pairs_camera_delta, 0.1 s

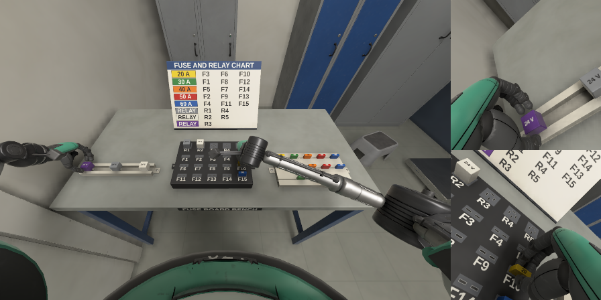R 64 48 606, 5 63 77, 0 -77 63, 7, tips 15 35 124, 24 57 125, 4 57 126, -10 43 56, -22 42 51. L -542 54 610, -1 64 77, -1 77 -64, 39, tips 15 -20 124, 24 -73 125, 6 -74 125, -10 -41 66, -22 -39 60. Base. Head 0 49. Camera 556, 0 -64 -77

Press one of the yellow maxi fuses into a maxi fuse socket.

R: position x=+4 y=-9 z=-12 grip=+2 thumb thumb_x=+0 thumb_y=-1 thumb_z=+0 index index_x=+0 index_y=+1 index_z=+0 middle middle_x=+0 middle_y=+1 middle_z=+0 ring ring_x=+0 ring_y=+0 ring_z=+0 little little_x=+0 little_y=+0 little_z=+0 | L: position x=+0 y=+5 z=+6 rotation rx=+0.0 ry=+0.0 rz=+0.0 grip=-9 thumb thumb_x=+0 thumb_y=-5 thumb_z=+0 index index_x=+0 index_y=+5 index_z=+0 middle middle_x=+0 middle_y=+4 middle_z=+0 ring ring_x=+0 ring_y=+0 ring_z=-1 little little_x=+1 little_y=+0 little_z=+0 | base forward=+0 left=+0 turn_left=+0.0
